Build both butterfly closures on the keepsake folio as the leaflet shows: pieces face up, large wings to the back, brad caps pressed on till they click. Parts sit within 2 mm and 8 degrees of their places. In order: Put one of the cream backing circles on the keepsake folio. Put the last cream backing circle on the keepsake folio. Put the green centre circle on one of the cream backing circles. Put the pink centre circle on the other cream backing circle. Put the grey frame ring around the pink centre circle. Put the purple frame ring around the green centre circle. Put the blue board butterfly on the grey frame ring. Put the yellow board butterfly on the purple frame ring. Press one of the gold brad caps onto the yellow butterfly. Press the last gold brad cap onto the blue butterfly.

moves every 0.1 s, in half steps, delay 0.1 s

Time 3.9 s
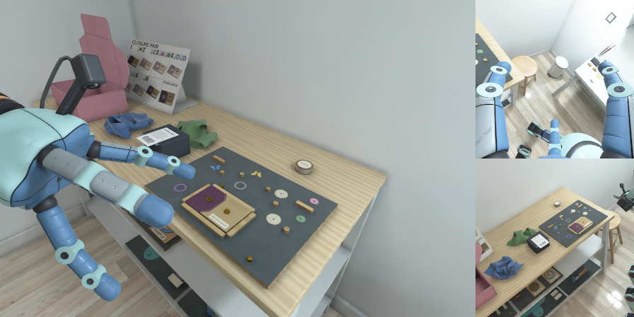C533 R478548294585550482478502403142t500418647i571541647m429541647e431454245

hold
B505500500
B518500500
B534500500
B547500500
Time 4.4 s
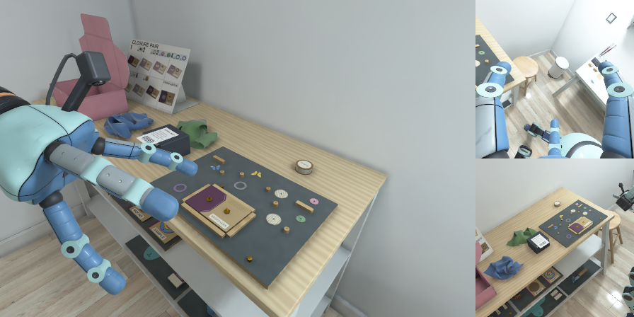C533 R480547299585549482478503403142t500418647i571541647m429541647e434454252

B551500500
B546500500
B534500500
B517500500
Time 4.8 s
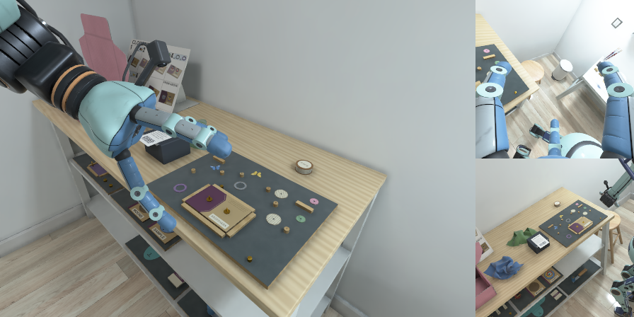C533 R489548319585550481478502403142t500418647i571541647m429541647e442454270

hold
hold
hold
hold
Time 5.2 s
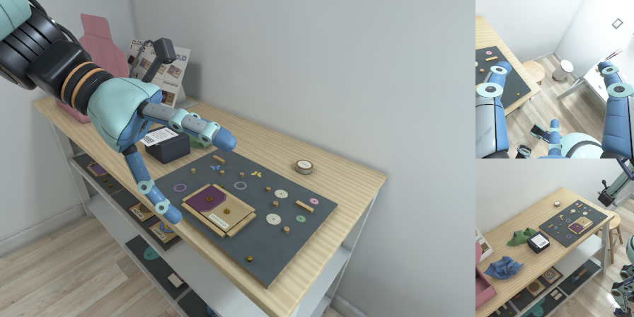C533 R488548318585550482478502403142t500418647i571541647m429541647e442454271

hold
hold
hold
hold
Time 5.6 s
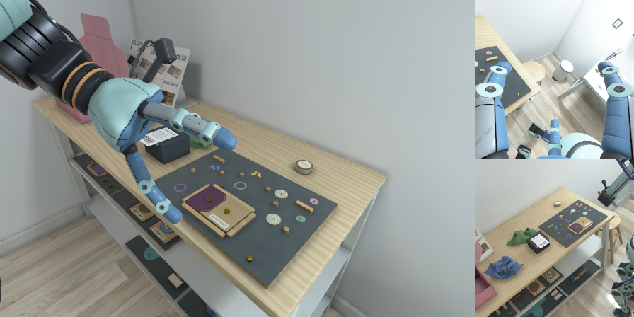C533 R488548319585550482478502403142t500418647i571541647m429541647e442454271

hold
hold
hold
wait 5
R509512513518506504500t500508500i493496500m507496500
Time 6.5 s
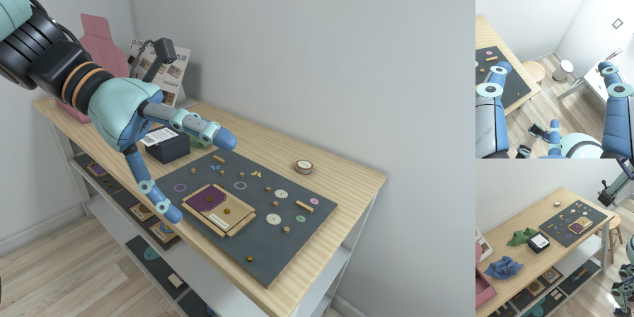C533 R489548319585550482478502403142t500418647i571541647m429541647e442454271

R518524527539514510500t500512500i490494500m510494500
R527536540557524519500t500511500i490494500m510494500
R533542547568530524500t500509499i491495499m509495499
R537546551572536526500t500506500i491495500m509495500
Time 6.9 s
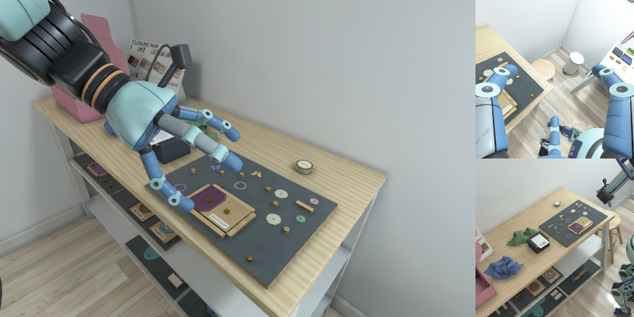C533 R493554326577562488463529412124t500430647i560535647m440535647e441454271

R536548553571540528500t500505500i490495500m510495500
R536548553569542531500t500505500i490494500m510494500
R536548553566544534500t500507500i490494500m510494500
R537548551562546537500t500508500i490494500m510494500
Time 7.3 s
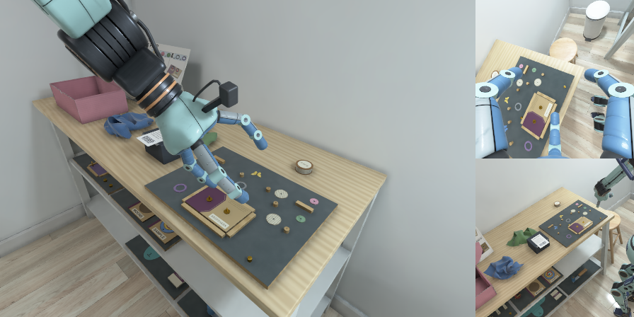C533 R501565337561579504432555451101t500437647i549528647m451528647e441454278

R537550551559548540500t500508500i490494499m510494499
R535550551548546539500t500508500i490494495m510494495
R535548548539542539500t500508500i490494491m510494491
R537552547530540539500t500509500i489494487m511494487
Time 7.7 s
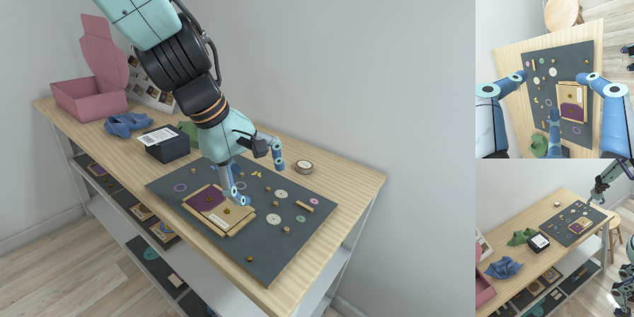C533 R508576348540590519409541499076t500447647i537521644m463521644e449457290

R540558546520536536500t500511496i496498494m504498494
R536566544506528534500t500512492i496498494m504498494
R530568539492516530500t500512489
R527570535482508527500t500511491i497498498m503498498
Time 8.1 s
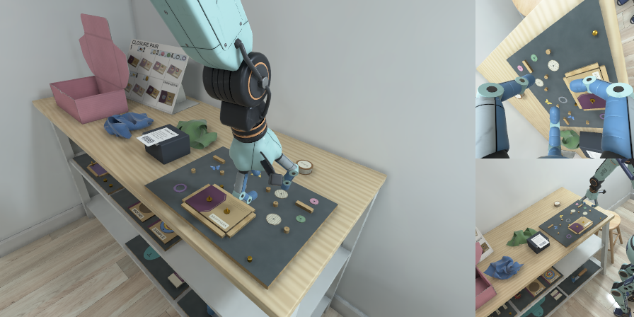C533 R516589358520596520404515525054t500461641i529517634m471517634e465466305

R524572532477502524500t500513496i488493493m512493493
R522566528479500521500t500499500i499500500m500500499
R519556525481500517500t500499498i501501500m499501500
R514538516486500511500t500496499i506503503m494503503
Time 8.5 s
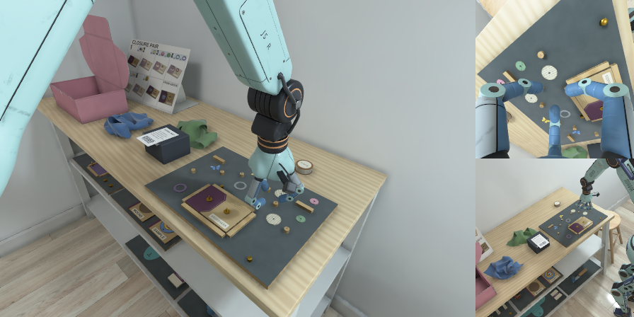C533 R520604364503600504403502525039t500470636i522513631m477513630e478481319

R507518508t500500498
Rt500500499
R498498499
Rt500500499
